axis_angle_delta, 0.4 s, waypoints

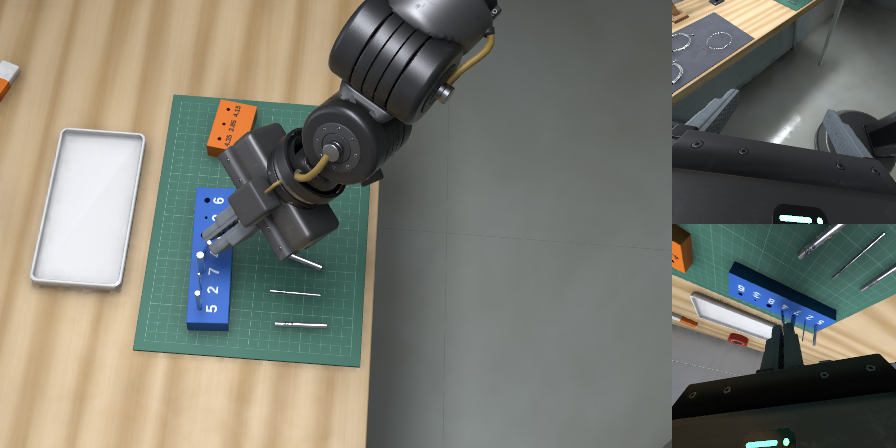R 484 -691 65, 48 -33 -81, 13 94 -31, 3. L 530 80 189, -2 -83 -56, -96 17 -20, 110. Camera 765 -274 1015, -35 -33 -88, -75 66 5

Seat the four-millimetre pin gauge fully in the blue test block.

right position: 0.0 -0.5 0.0; rotation: 0.99 -0.14 0.00 7.0; gripper: 0.3
left position: 0.0 -0.1 0.0
